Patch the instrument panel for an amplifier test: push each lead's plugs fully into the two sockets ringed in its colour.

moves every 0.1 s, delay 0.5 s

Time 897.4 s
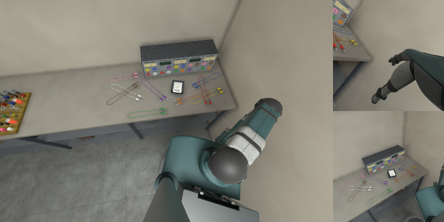C566 R602723300533588534568453556096t515488623i521606624m504606625e614627306

hold
B500500505
B500500517
B500500534
B500500549
R499500500 B500500561
B500500569
B500500572
B500500570
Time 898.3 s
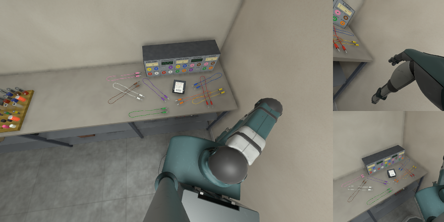C566 R602723300532588534568453556096t515488623i521606624m504606625e615627305

B500500563
B500500553
B500500538
B500500522
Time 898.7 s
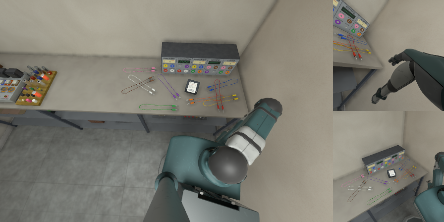C566 R602723300532588534568453557096t515488623i521606624m504606625e616627304

B503500507
B512500500
R501500501 B526500498
B540500499
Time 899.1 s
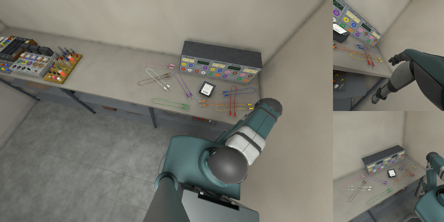C566 R602723300533588534568453557096t515488623i521606624m504606625e615627305

B552500499
B558500500
B562500500
B561500500
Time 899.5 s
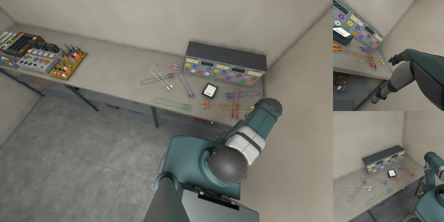C566 R602723301533588534568453556096t515488623i521606624m504606625e614627306

B556500500
B548500500
B537500500
B522500500
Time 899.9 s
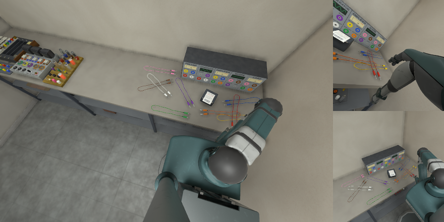C566 R602723300533588534568453556096t515488623i521606624m504606625e614627306

hold
hold
hold
hold
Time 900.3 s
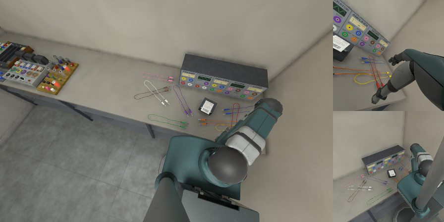C566 R602723300532588533568454557096t515488623i521606624m504606625e613627303

hold
hold
hold
hold
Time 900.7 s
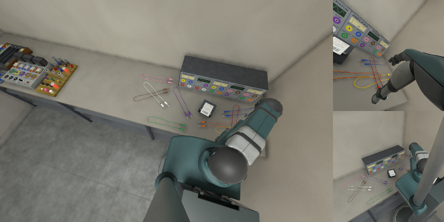C566 R602723300533588534568453556096t515488623i521606624m504606625e614627306

hold
hold
Rm500497500
Ri498500500m500480498
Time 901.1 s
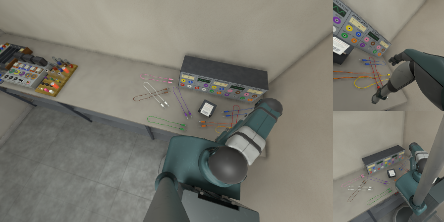C566 R602723300533588534568453556096t515488623i521606624m504606625e614627306

Ri496500500m500453483
Ri495500500m502444459
Rm502459454
Ri498500500m502483466
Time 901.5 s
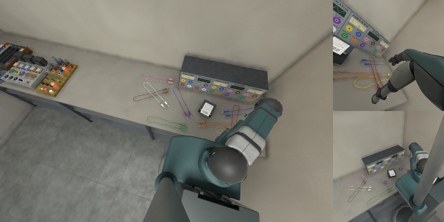C566 R602723300533588534568453556096t515488623i521606624m504606625e614627306

hold
hold
R488499510497493501500t500502501i499498501
R477498520494485501500t500511501i499489501
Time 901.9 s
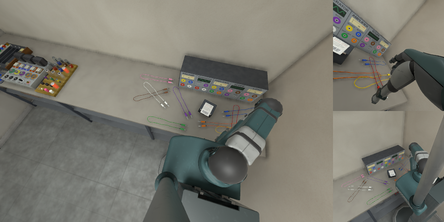C566 R602723300533588534568453556076t515488623i517605624m505552598e614627306

R472497525493482501500t500512501i500489501
R472497524492482501500t500513501i500486497
R473497523491482500500i500488489
R473497522491482500500i501486483
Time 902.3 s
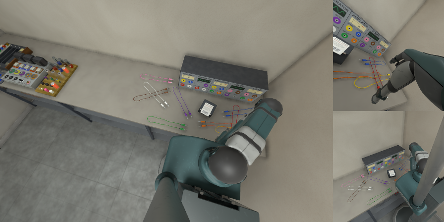C566 R601723300532589534568454557072t515488623i516605624m506543575e614627306

R471497521492482500500t500501498i501489486
R469497520492483500500t500504494i501490493
R468497517492482499500t500509487i501492498
R467497514492482499500t500511483
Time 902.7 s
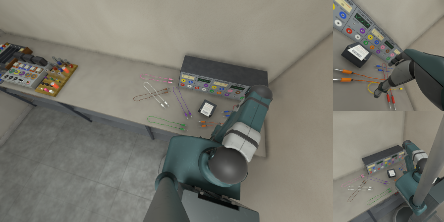C566 R590722310523593530551462577050t515502627i515589624m506543575e602620318

R466497511492482499500t500510486
R465497508492482498500t501509493
R465497505492482498500t501506499
R465498503492482498500t500505499i501492497m500500498
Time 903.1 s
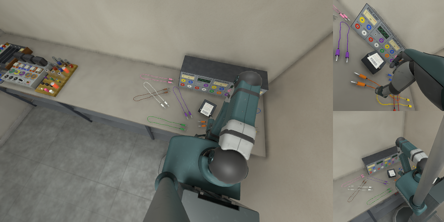C566 R578721318517596524529472592038t516506623i516574608m506543575e587609327

R465498501492482498500t500500499i500499500m500500499
R464499500493482497500t501502499
R464500500493482497500t501502500m500500501
R465504500494483497500
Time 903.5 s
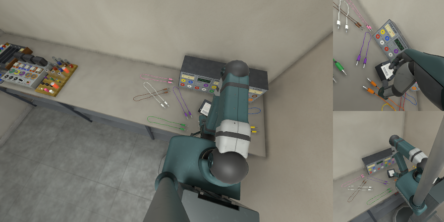C566 R563720322515598516502483599023t516519607i517570608m506543575e569599331

R473513500496488498500i500501500
R483520499498493499500
R492516500
R497506500500499500500
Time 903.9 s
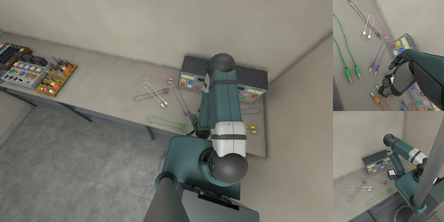C566 R549720322516598509476495597019t517522606i517568608m506543574e552591332

hold
hold
hold
R500504500e500505500
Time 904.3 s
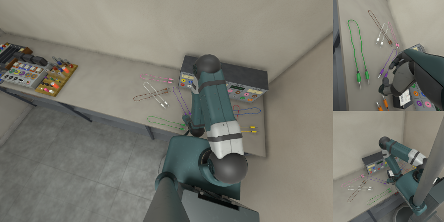C566 R540726322518598507461501592017t517524607i517569608m506543574e540592331

R500510500e500511500
R500517500e500518500
R500523500e500524501
R500524500e500525501
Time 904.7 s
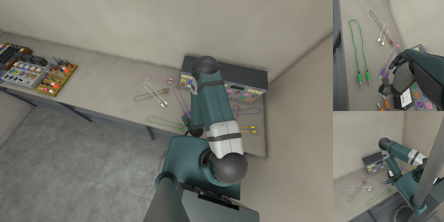C566 R539726322517598507461500592017t517524607i517570608m506543574e539594331

R500521500e500522500
R500520500e500520500
R500520500e500520500
R500520500e500521500
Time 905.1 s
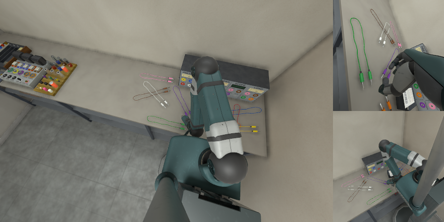C566 R539727322517598507461500592017t517524607i517570608m506543574e539594331

R500518500e500519500
R500517500e500517500
R500517500e499518499
R500519500e500519500
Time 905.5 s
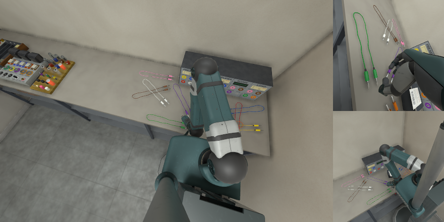C566 R539728322517598507461500592017t517524607i517570608m506543574e539596332

R500517500e500518499
R500518500e500518500
R500517500e500517499
R500512500e500511498
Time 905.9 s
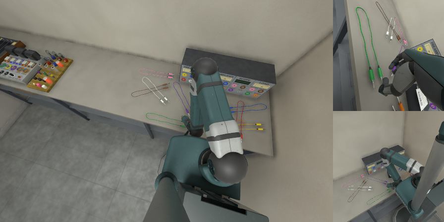C566 R539728322517598507461500592017t517524607i517570608m506543574e539595332

hold
hold
hold
hold
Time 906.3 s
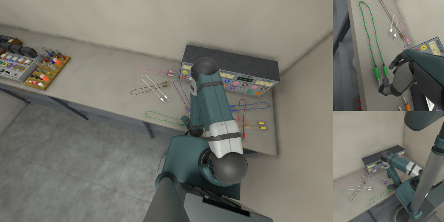C566 R539728322517598507461500592017t517524607i517570608m506543574e539596332

hold
R495505501500498500500
R491510503501497500500
R493512503
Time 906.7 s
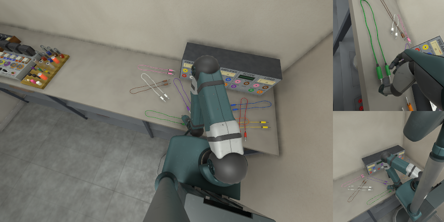C566 R539726322517598507461500592017t517524607i517570608m506543574e539594331

R497512501500499500500
R499510500
R500507500
R500504500
hold
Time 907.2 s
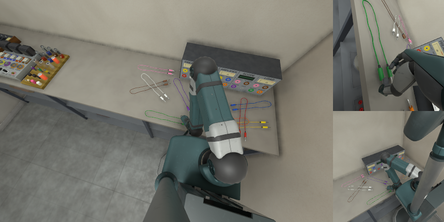C566 R537728323517598508459500591017t517524607i517570608m506543574e537596331

hold
hold
R500501500
hold
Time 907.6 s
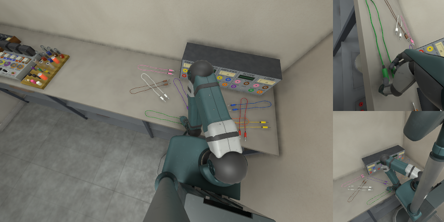C566 R536732323517598508458500591017t517524607i517570608m506543574e536600332

R500501500
hold
hold
hold
R500501500
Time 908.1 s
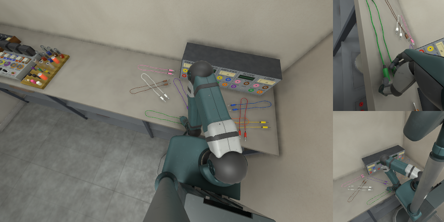C566 R536733323517598508458500591017t517524607i517570608m506543574e536601332

R500502500
hold
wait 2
R500501500
hold
